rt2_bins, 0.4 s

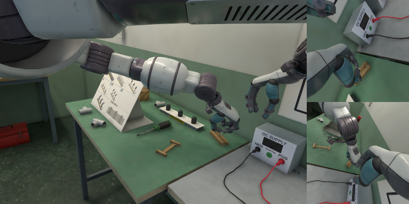R 650 -493 214, -1 1 -100, 64 77 0, 34, tips 21 31 153, 30 86 155, 6 86 154. L 730 -367 50, 24 17 -95, -50 86 3, 0, tips 24 -44 133, 27 -71 135, 8 -54 88. Base. Camera -121 -499 496, 81 46 -37, 51 -86 4

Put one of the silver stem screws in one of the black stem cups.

0 128 128 128 128 128 128 182 128 128 128 128 128 128 128 128 128 140 180 135 116 120 176 255 128 128 128 128 128 128 128 128 128 128 128 128
